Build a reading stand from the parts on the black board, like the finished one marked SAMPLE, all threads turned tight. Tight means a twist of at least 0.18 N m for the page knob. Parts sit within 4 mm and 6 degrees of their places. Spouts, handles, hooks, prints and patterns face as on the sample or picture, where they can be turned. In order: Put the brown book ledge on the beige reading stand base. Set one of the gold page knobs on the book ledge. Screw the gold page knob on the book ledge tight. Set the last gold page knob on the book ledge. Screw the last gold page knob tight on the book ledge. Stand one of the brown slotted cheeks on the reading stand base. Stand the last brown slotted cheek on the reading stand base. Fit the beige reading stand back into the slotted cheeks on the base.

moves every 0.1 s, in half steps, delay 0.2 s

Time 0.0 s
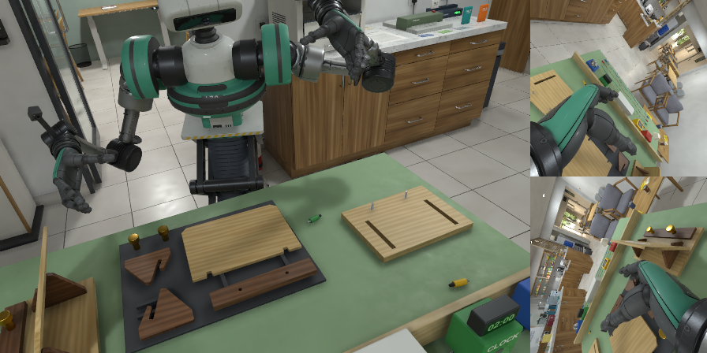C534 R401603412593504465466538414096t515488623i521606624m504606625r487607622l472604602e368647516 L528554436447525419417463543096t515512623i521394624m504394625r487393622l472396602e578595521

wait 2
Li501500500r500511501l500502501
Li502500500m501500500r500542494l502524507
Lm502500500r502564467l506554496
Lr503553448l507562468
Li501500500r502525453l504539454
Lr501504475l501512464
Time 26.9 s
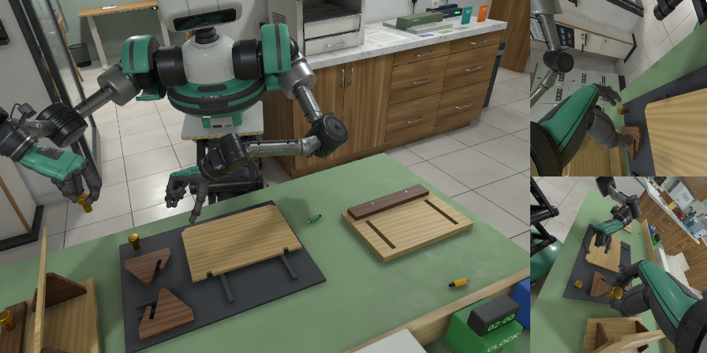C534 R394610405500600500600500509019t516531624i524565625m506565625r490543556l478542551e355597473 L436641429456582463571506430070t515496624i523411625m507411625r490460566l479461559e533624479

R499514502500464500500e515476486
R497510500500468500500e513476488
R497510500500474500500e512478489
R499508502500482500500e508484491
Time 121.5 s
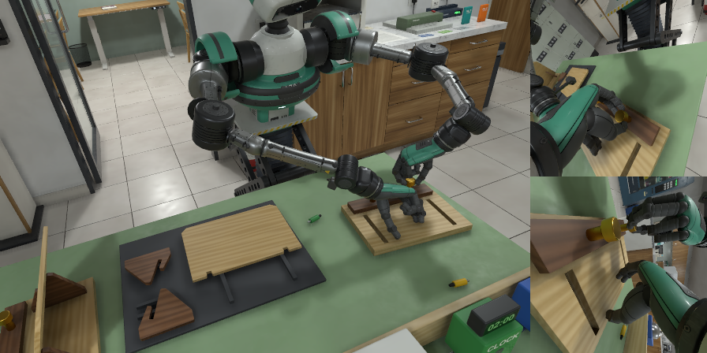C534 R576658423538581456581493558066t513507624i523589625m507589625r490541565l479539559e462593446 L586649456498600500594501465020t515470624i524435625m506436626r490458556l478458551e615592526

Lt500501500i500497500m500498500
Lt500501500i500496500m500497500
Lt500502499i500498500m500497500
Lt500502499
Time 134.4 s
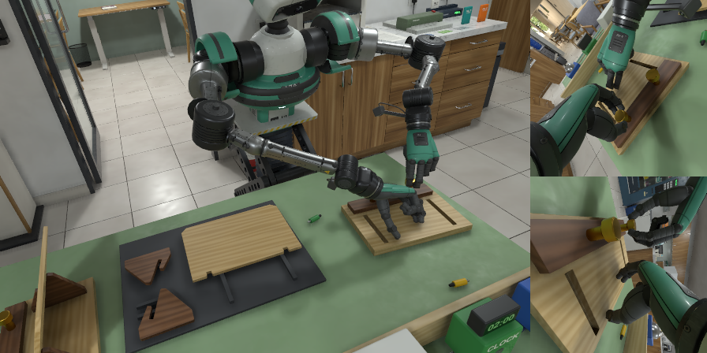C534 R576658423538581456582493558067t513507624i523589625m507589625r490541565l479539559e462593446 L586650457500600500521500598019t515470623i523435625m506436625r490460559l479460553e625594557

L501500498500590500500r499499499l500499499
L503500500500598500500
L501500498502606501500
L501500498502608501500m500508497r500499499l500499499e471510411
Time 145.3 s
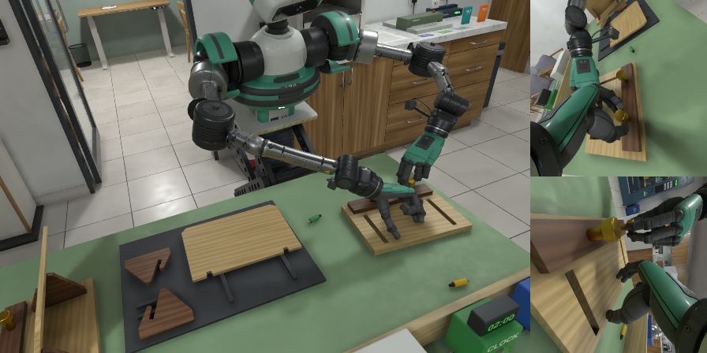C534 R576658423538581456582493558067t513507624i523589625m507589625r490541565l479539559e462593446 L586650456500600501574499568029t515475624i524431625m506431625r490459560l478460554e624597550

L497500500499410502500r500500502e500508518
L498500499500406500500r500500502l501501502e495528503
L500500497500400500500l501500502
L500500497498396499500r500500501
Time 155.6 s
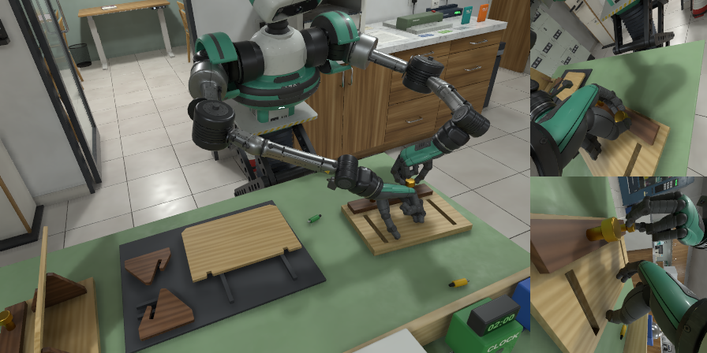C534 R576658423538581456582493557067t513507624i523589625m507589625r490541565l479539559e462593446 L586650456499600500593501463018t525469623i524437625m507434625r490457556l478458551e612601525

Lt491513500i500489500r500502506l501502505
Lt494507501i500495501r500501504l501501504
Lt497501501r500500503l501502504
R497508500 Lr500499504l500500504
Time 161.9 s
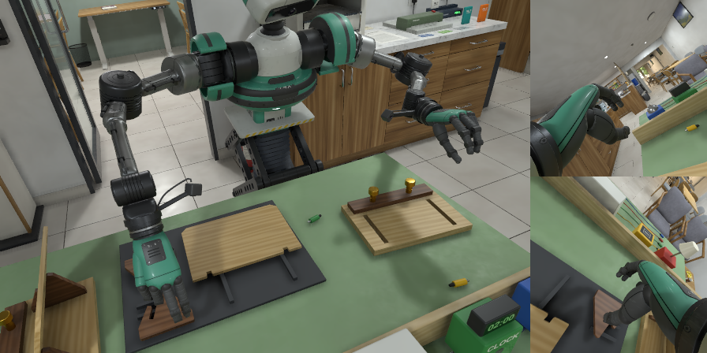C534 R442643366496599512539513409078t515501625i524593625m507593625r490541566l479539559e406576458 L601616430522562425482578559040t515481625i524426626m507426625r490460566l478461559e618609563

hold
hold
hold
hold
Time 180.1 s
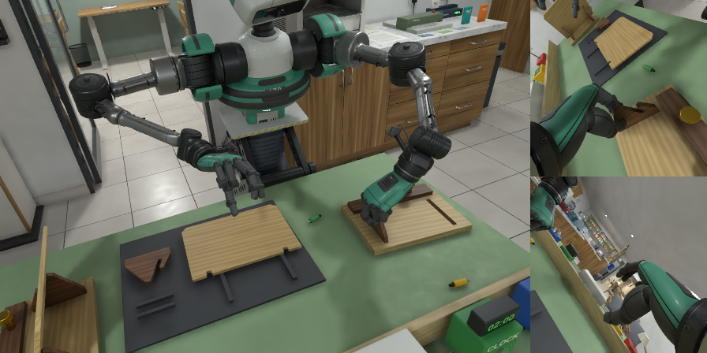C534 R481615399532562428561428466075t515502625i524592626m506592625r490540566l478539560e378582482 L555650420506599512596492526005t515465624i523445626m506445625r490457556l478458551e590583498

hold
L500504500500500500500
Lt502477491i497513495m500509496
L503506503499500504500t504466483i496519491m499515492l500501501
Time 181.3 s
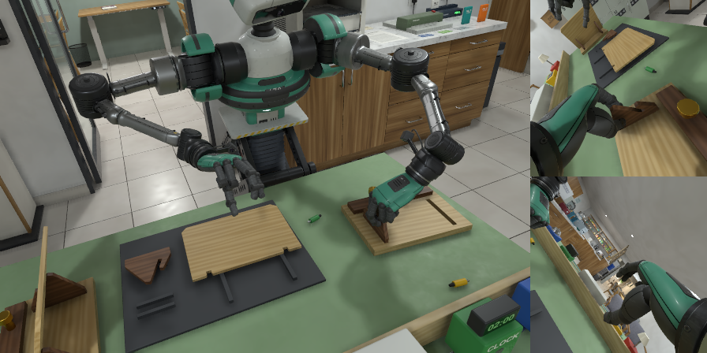C534 R481615399532562428561428466075t515502625i524592626m506592625r490540566l478539560e378582482 L557651420493599508596504526003t514463624i523445626m508445625r490457556l478459551e592588500

L500530506i496522490m497519489
hold
hold
hold
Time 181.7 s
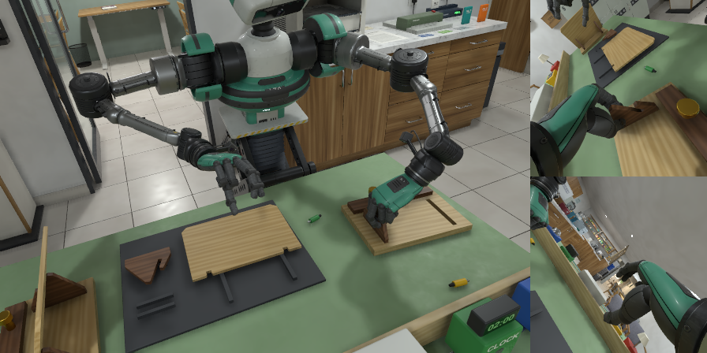C534 R481614400532562428561428466075t515502625i524592626m506592625r490540566l478539560e378582482 L556652420493600507596505526003t513463623i523445626m505445625r490457556l478459551e592588500

hold
L502518504t503480492i498511495m500510495
L500512503t500499500i500501500m500501500e500496500
L502508501t500501500i500499500m500499500
L502504501500500500500t500501500i500498500m499498500
L500496500t500501499i499498499m500498499
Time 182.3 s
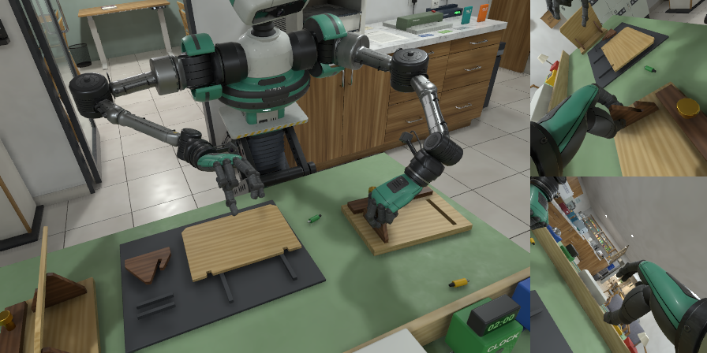C534 R481615400532562428561428466075t515502625i524592626m506592625r490540566l478539560e378582482 L556652420494600508596504526005t513465624i523445626m506445625r490457556l478459551e592588500

L500494503t500502500i499498500m500498500
L497496513t501508500i500490499m500492500r500502503l500501502
L493500523t501507501i501492500r500503504l501503503
L492502530t501504500r500502507l500502505
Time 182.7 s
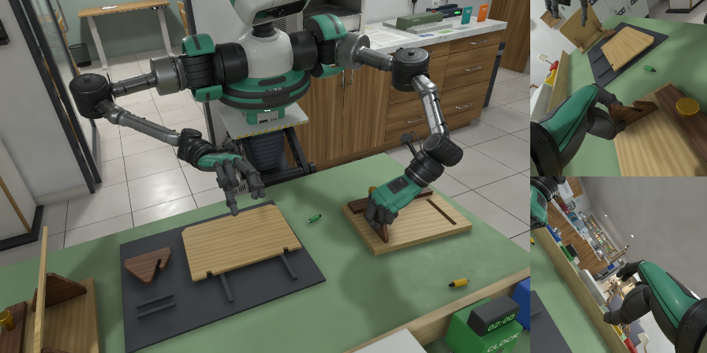C534 R481614399532562428561428466075t515502625i524592626m506592625r490540566l478539560e378582482 L556653420494600508596504526009t513467624i523443626m506442625r490457556l478459551e593587500

L492502530t501500500m501498500
L494504529r500500504l500500503
L492508528r500500505
L494512529r500501504l501500502
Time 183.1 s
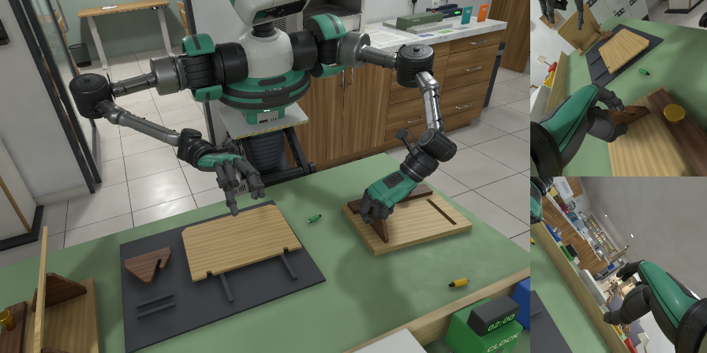C534 R481614399532562428561428466075t515502625i524592626m506592625r490540566l478539560e378582482 L555652426494600507596504526023t514473624i524434626m506435625r490459562l478461556e598586505

L492516530r500500504e514496517
L491520532r500500504l501500502
L494524532t500498500i500504499m500502500
L497524524t500496500i500506499m500505500l500500501
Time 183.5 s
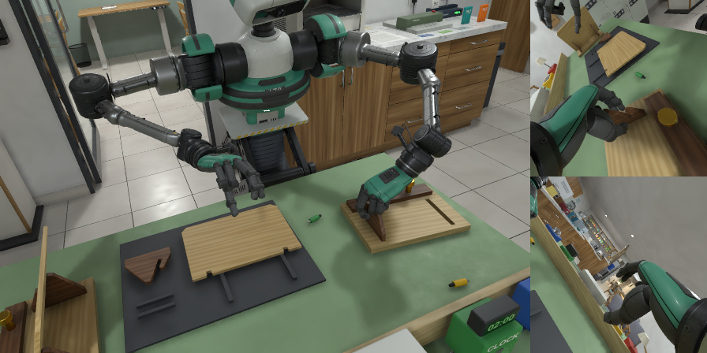C534 R481615399532562428561428466075t515502625i524592626m506592625r490540566l478539560e378582482 L554652430493600506596505527023t515472624i524434626m507435625r490459563l479461558e601585508

Lr500501503
Lt500496500i500504500m500505500r500501503
Lt500497500i500499500m499500500
Lt500497500
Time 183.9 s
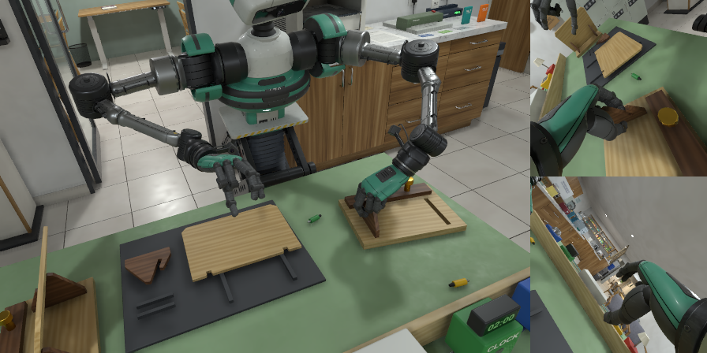C534 R481615399532562428561429466075t515502625i524592626m506592625r490540566l478539560e378582482 L553653432494600507596504527016t515469624i524439625m507438625r490459563l479461559e602585510

Lt500497500i500498500
Lt500497500
Lt500497501m501500500
Lt500497500
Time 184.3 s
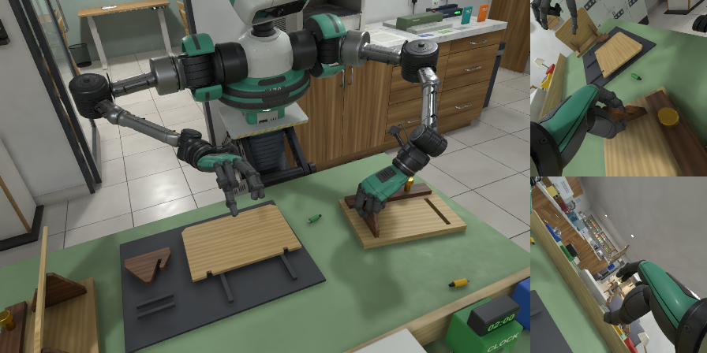C534 R481615399532562428561428466075t515502625i524592626m506592625r490540566l478539560e378582482 L553653432493600507596505527013t515466624i524438625m506437626r490459563l478461559e602585510

Lt500496500
Lt500495500
Lt500498500m500501500
Lt501486494i499506498m499508497r500500502l501500499
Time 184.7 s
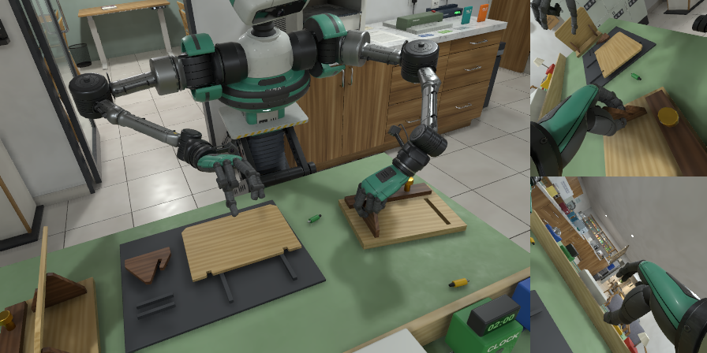C534 R481615399532562428561428466075t515502625i524592626m506592625r490540566l478539560e378582482 L553653432493600507596504527010t515462624i524438625m507437626r490459563l478461559e602585510

Lt504472486i498514495m499515493r500500499l501500497
Lt505463478i497518493m499519490r500499498
Lr500499498
Lr500499498l501499497
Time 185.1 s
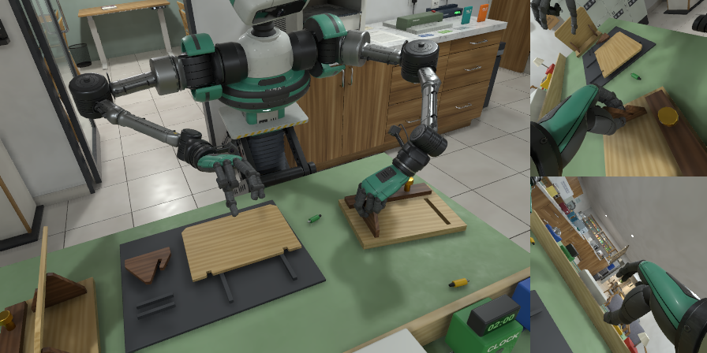C534 R481615399532562428561428466075t515502625i524592626m506592625r490540566l478539560e378582482 L553653433494600507596504526005t515460624i524441624m506439625r490459562l479461558e602585510

L498512511r500499498
Lr500499498
Lt506465479m495518491r500500498l500500498
L499512510
L499516510
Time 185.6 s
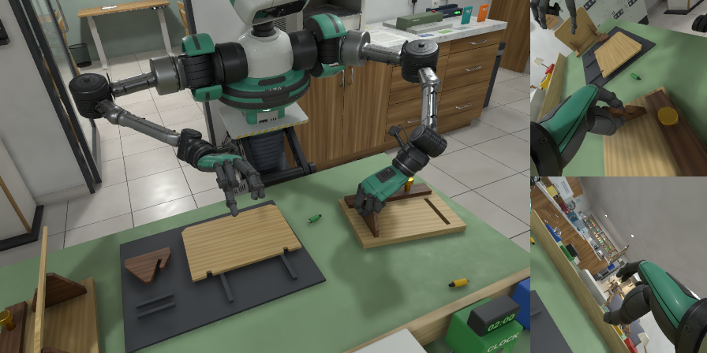C534 R481615399532562428561428466075t515502625i524592626m506592625r490540566l478539560e378582482 L553654433494600507596504527004t515459623i523441624m510440624r490456560l479460554e602585510

L501522508t507465480r500500498l500499498
L501528508
L501532508
L501536508
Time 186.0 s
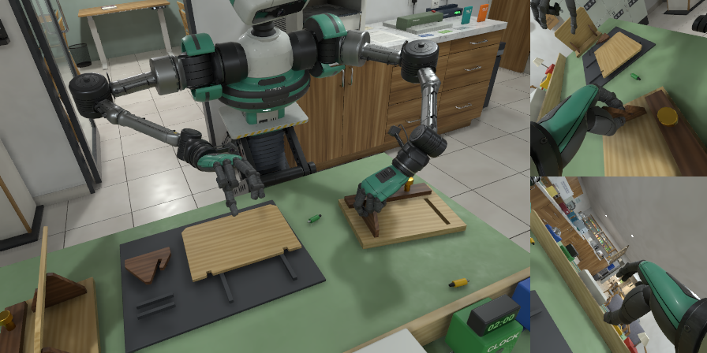C534 R481614400532562428561428466075t515502625i524592626m506592625r490540566l478539560e378582482 L553654433493600507596505527004t514459623i523441624m508440624r490455559l479460553e602585510

L501540508
L501542511t505464479i497516493l500499499
L500542513
hold
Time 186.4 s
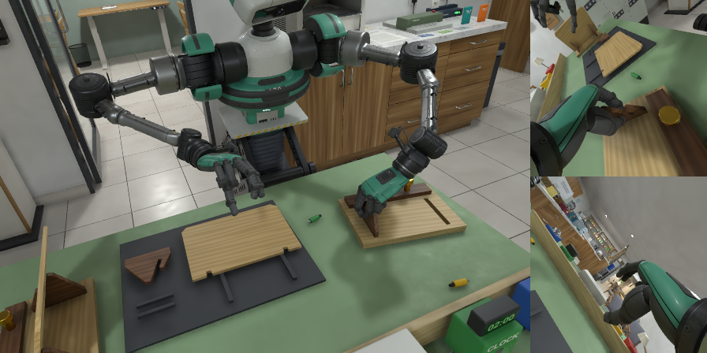C534 R481614400532562428561428466075t515502625i524592626m506592625r490540566l478539560e378582482 L553655432493600507596505527004t516459623i523441624m508440624r490455558l479459551e602586509

L500540516
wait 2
L498534514
L498532511501500496500
L498528509
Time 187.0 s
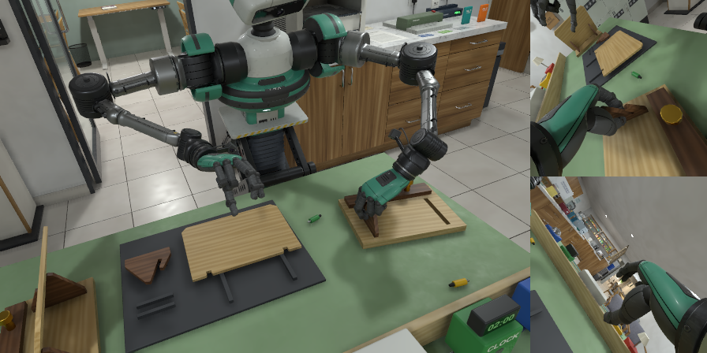C534 R481615400532562428561428466075t515502625i524592626m506592625r490540566l478539560e378582482 L553655432493600507596505527004t516459623i523441624m508440624r490455558l478458551e601587509

L499524507501500496500
L499520504501502496500
L497518503500500494500
hold
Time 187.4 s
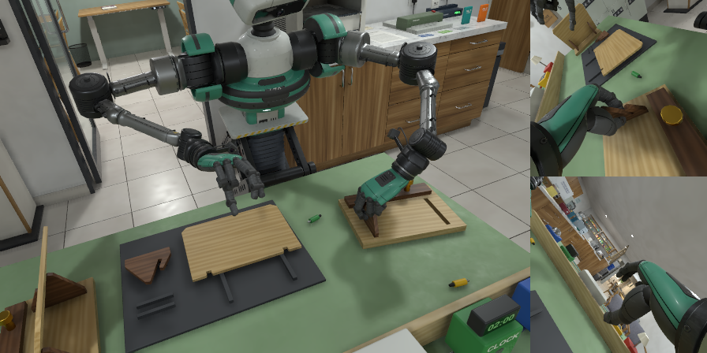C534 R481614400532562428561428466075t515502625i524592626m506592625r490540566l478539560e378582482 L553655431495600508596503527004t516459623i523441624m508440624r490455558l478458551e601586508

hold
hold
R505500488504506493500 L500512503t502481492i499508497m498509496
R508500478506512484500 L500508503500500500500t500499500i500501500m500501500r500500501
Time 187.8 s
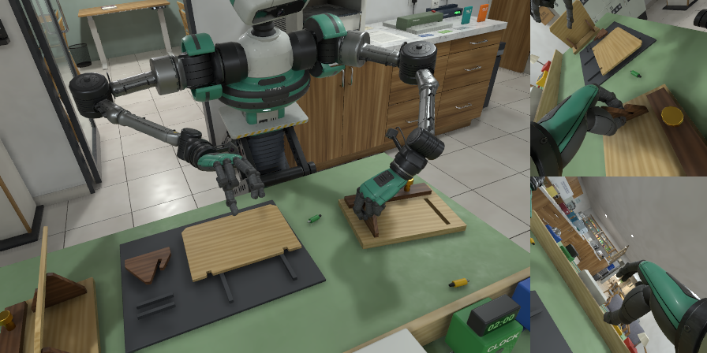C534 R481614400532562428561428466075t515502625i524592626m506592625r490540566l478539560e378582482 L553655431497600508596501527004t516459623i523441624m508440624r490455558l478458551e600586508

R512500471508518478500e522490466 L500506503t500501500i500499500m500499500r500500501
R512500468510522477500 L500504503t500501500i500498500m500499500r500500501
R512498468511522475500 L502502501t500501500i500498500m500498500r499500500
R512500471511522475500 L502500501t500502500i500498500m500498500r500500499e498492499
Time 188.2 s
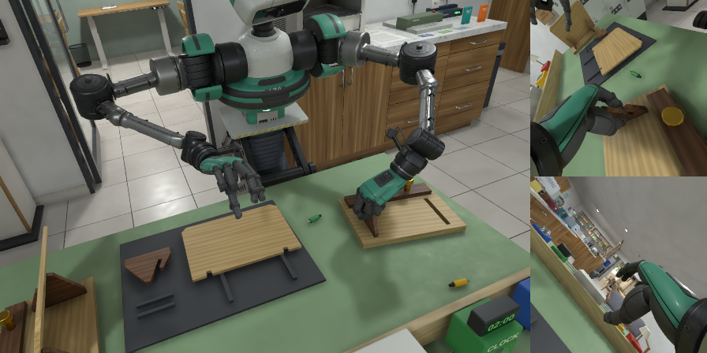C534 R483614396533561428551424459075t515502625i524592626m506592625r490540566l478539560e381581477 L553655431497600509596501527007t516461624i523440625m508439625r490455558l478458551e601586508

R511500475510518479500 L500484500t500512500i500492501m500492500r500503503l500502502
R508500478509514484500 L500464497m499493500r500502503l500502505
R503500487504508490500 L501446496t499509500m498496500r500504505l500501504
L502432494i501499500m498501500r500501503l501501506
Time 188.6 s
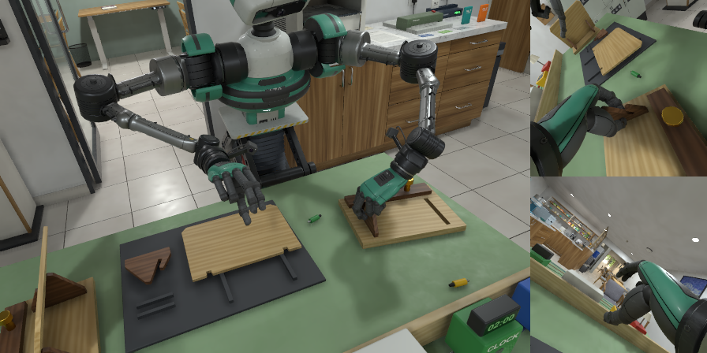C534 R485614389533561428530421446075t515502625i524592626m506592625r490540566l478539560e387580470 L553654431497600508596501527014t516465624i523437625m508435625r490455558l478459551e601584508

L501428496i501502500e502466501
R500500503 L498432493500494500500t500504500i501498500m500498500r500500502l501500504e500464500
L494450489501482498500t500509500i500492500m500492500l500500502
L489466485501470498500t500514500i500486500m500486500
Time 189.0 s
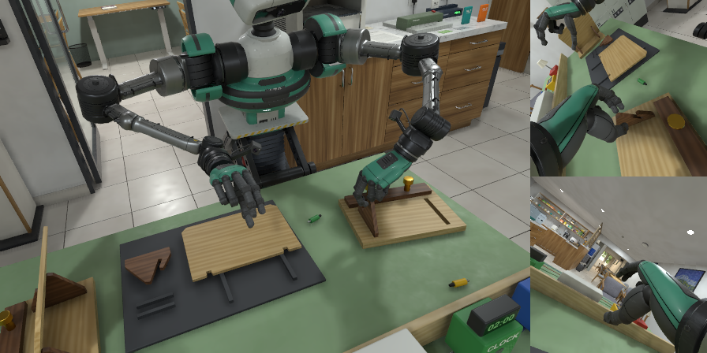C534 R486614388533561428524421444075t515502625i524592626m506592625r490540566l478539560e388580468 L553641430497600508596501527027t515474624i524432625m506432625r490458563l479461557e601579509

L487482484500464497500t500517500i500483500m500483500r500501501
L487490484498462499500t500518500i500482500m500482500
L486492485498462499500t500513500r500501501
L486494485498462499500r500501501e499472504
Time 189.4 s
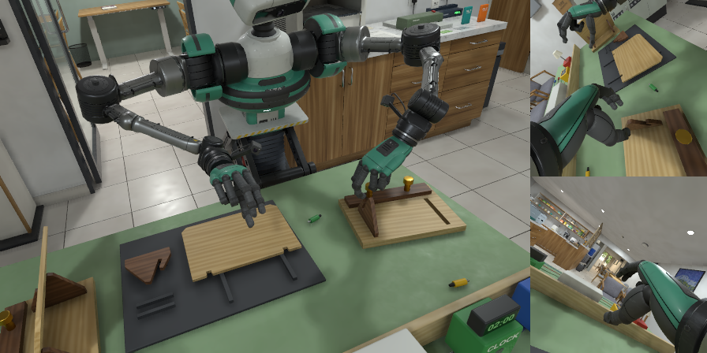C534 R486614388533561428525421444075t515502625i524592626m506592625r490540566l478539560e388580468 L551633428497600508590499544052t515486624i524419625m506419625r490458565l478461559e602573510

L486496485498460499500t500503500e496464505
L486498485498460499500
L486498485500462497500
L487498484500462497500
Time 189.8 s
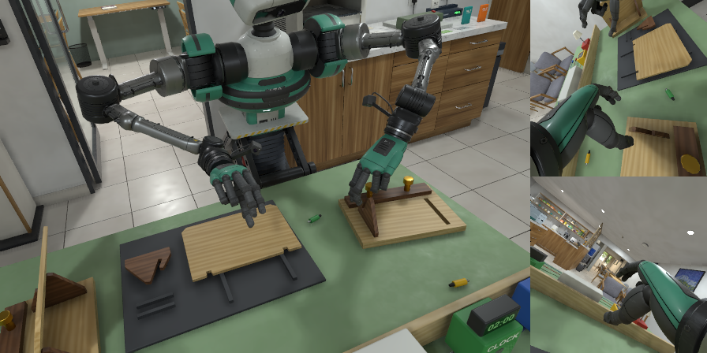C534 R486614388533561428525421444075t515502625i524592626m506592625r490540566l478539560e388580468 L549632425496600507576498565077t515499624i524407625m507407625r490460566l478461559e602568512

L485500484498462499500
L485502484498462499500
L485504484500462500500
L486504485500462500500e471468485
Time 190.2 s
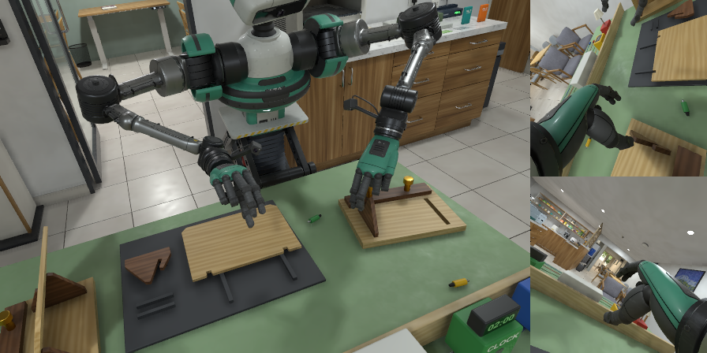C534 R486614388533561428525421444075t515502625i524592626m506592625r490540566l478539560e388580468 L546632421496600506554497584078t515500624i524407625m507407625r490460566l478461559e599561510

L486504485500462497500e474486481
L487504484500460497500e480500480
L486506483498460499500e483508480
L485506484498462499500e473498476
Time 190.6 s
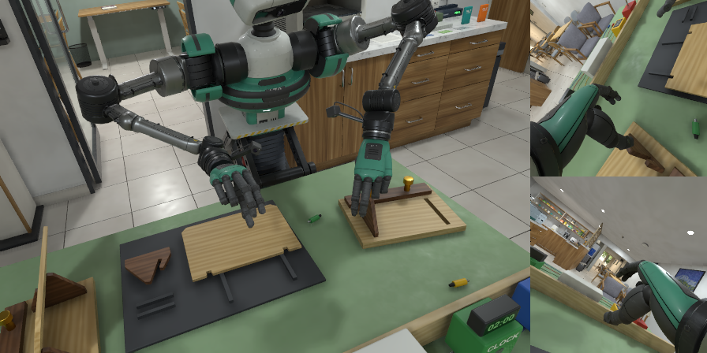C534 R486614388533561428525421444075t515502625i524592626m506592625r490540566l478539560e388580468 L543633418496600504526497597078t515500624i524407625m507407625r490460566l478461559e593555507

L485506484500462497500
L485506484500460497500
L486510485498460499500
L486512485498462499500
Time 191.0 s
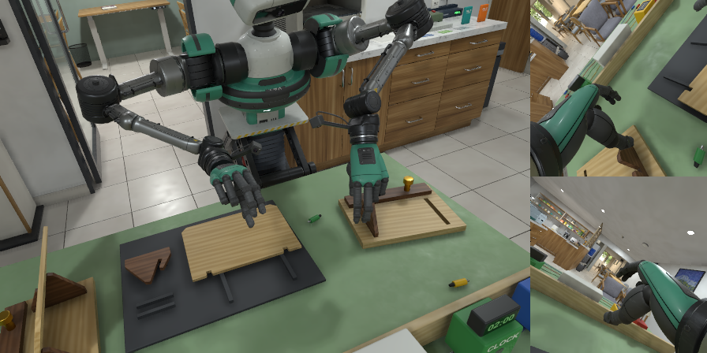C534 R486614388533561428525421444075t515502625i524592626m506592625r490540566l478539560e388580468 L540634414497600503498497600078t515500624i524407625m507407625r490460566l478461559e587554502

L487512484500462500500
L485514484501462498500e467522471
L485514484500462497500e471540469
L486518485500460497500e474552469
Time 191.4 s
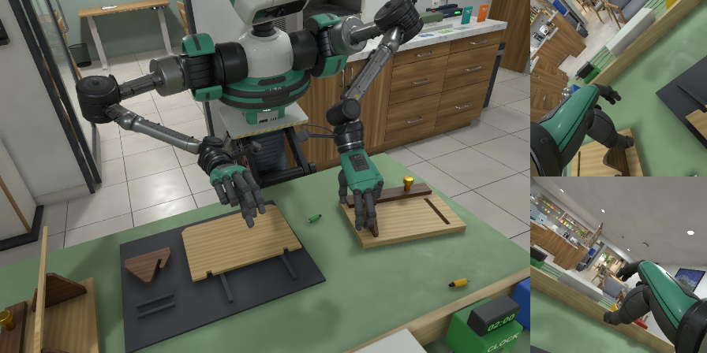C534 R486614388533561428525421444075t515502625i524592626m506592625r490540566l478539560e388580468 L537637411497600502469497595078t515500624i524407625m507407625r490460566l478461559e579555497

L489520485498460499500e470548471
L488522487500464497500e460536473
L488516487500468497500
L489512491498474499500
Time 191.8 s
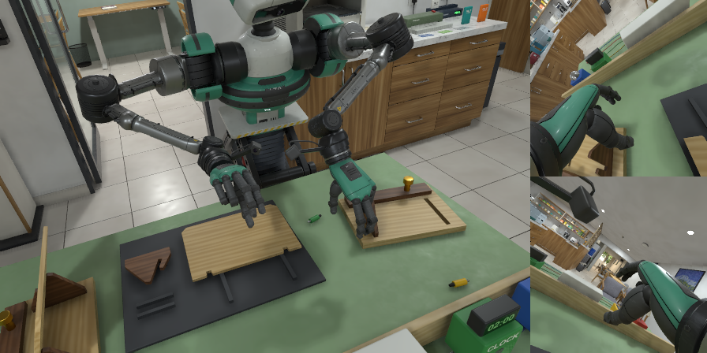C534 R486615388533561428525421444075t515502625i524592626m506592625r490540566l478539560e388580468 L534641407498600502443498582078t515500624i524407625m507407625r490460566l478461559e573564490

L494508495500486500500
L498502499500496500500
hold
hold
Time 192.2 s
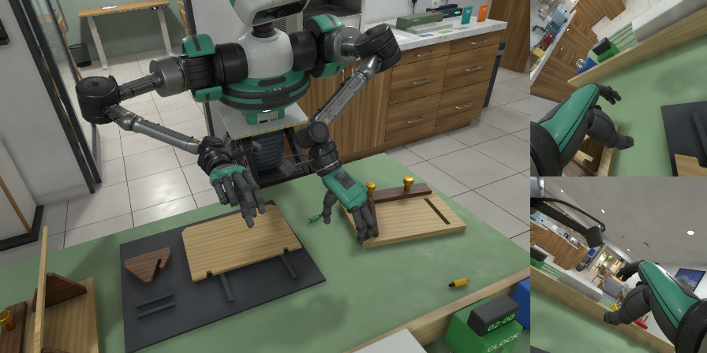C534 R486614388533561428525421444075t515502625i524592626m506592625r490540566l478539560e388580468 L532643405499600501429498570078t515500624i524407625m507407625r490460566l478461559e566568487

B500499499
B498495492
L500500500 B495486479
B492476464
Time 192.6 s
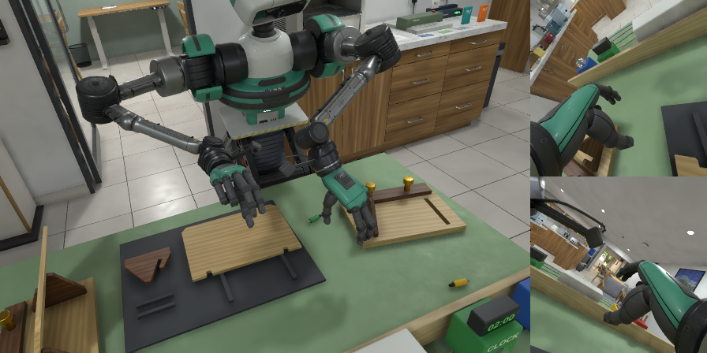C534 R486614388533561428525421444075t515502625i524592626m506592625r490540566l478539560e388580468 L532643405499600501429498570078t515500624i524407625m507407625r490460566l478461559e565568487

B489467451
B486460441
B484456435
R497498503500500500500 B483455431
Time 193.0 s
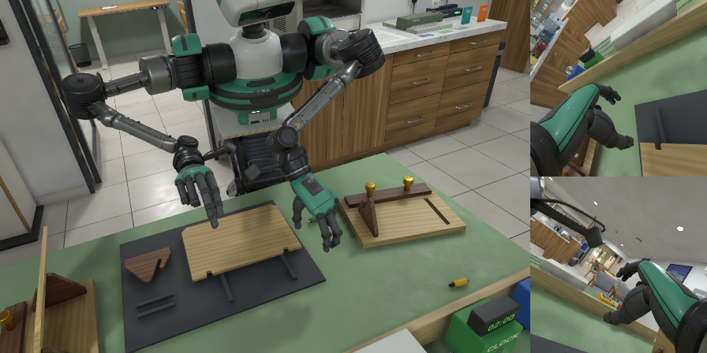C534 R461614389525561425519421442075t515502625i524592626m506592625r490540566l478539560e371580478 L509644401499600501436498577078t515500624i524407625m507407625r490460566l478461559e549568480

B482456432
B484458436
B486463444
B490470454
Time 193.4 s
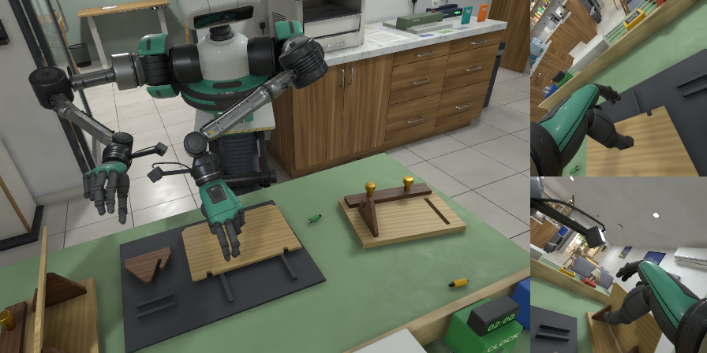C534 R414615397512561422509421439075t515502625i524592626m506592625r490540566l478539560e338580504 L463644401500600502451498587078t515500624i524407625m507407625r490460566l478461559e513568470

B493479468
B497489483
hold
R508498497
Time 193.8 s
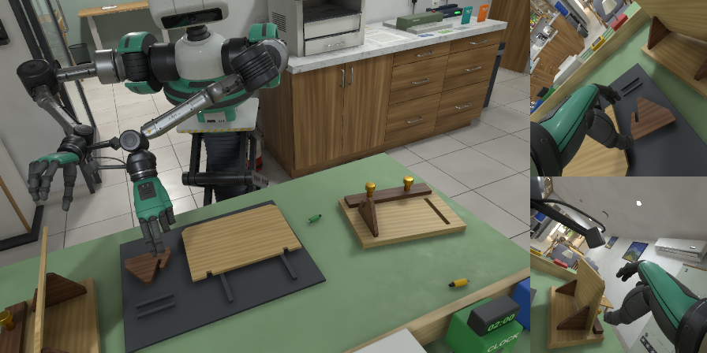C534 R372615412500561421498421439075t515502625i524592626m506592625r490540566l478539560e319580526 L422643408500600501465499594078t515500624i524407625m507407625r490460566l478461559e487568468

hold
hold
hold
hold
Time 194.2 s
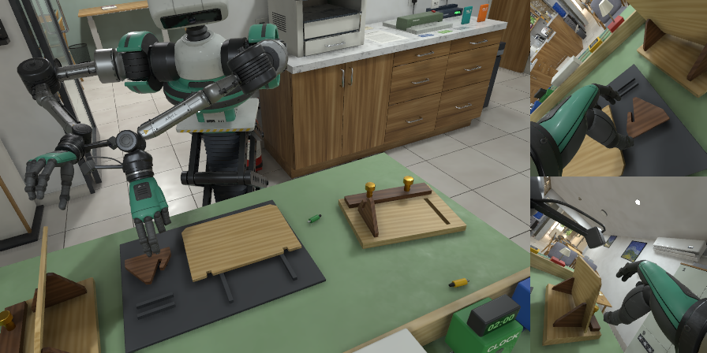C534 R372614412499561421498421439075t515502625i524592626m506592625r490540566l478539560e318580527 L421644408500600502466498594078t515500624i524407625m507407625r490460566l478461559e486568468

hold
hold
hold
hold
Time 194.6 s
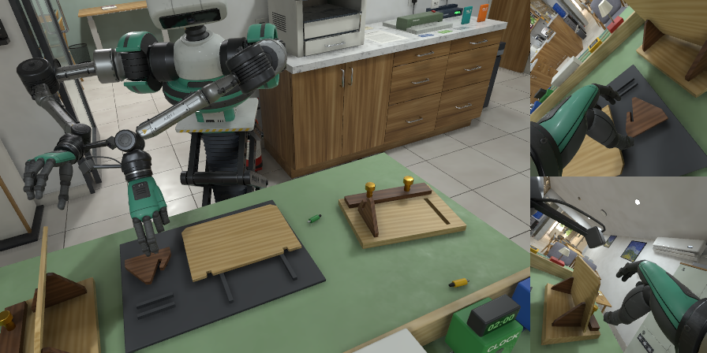C534 R371614413499561421498421439075t515502625i524592626m506592625r490540566l478539560e318580527 L420643408500600501466499594078t515500624i524407625m507407625r490460566l478461559e486568468

L502516501
L506532500500498500500
L507538501
L506530500500498500500
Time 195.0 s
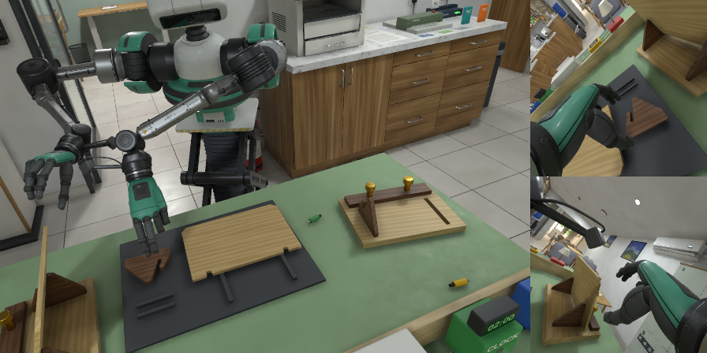C534 R371614413499561421498421439075t515502625i524592626m506592625r490540566l478539560e318580527 L421645408500600502466498594078t515500624i524407625m507407625r490460566l478461559e486569467

L503518500
L500506500
hold
hold
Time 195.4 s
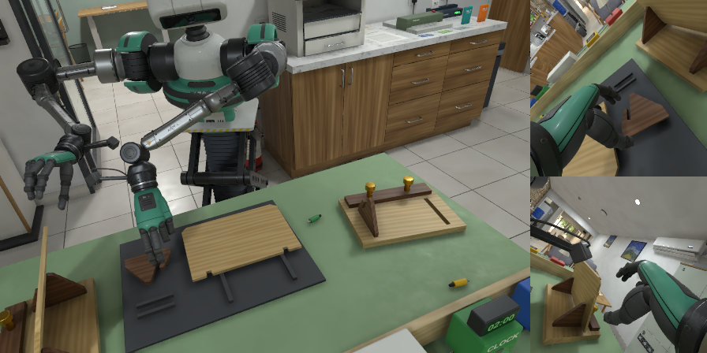C534 R371614412499561421498421439075t515502625i524592626m506592625r490540566l478539560e318580527 L422651408500600502465498594078t515500624i524407625m507407625r490460566l478461559e486572467

L502514501
L500528503
L500534503
L500530500e497528497
